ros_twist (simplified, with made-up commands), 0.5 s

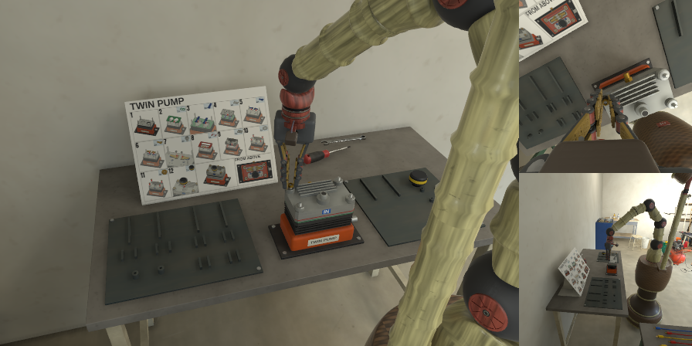R 522 212 973, 1 1 -100, -28 -96 -1, 12. Base. Camera -275 417 1582, 80 -12 -59, -15 -99 0

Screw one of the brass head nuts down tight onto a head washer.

twist: {linear: {x: -0.011, y: -0.008, z: 0.000}, angular: {x: 0.01, y: 0.01, z: -2.16}}
gripper: {position: 0.002}
cmd_vel: {linear: {x: 0.000, y: 0.000}, angular: {z: 0.000}}
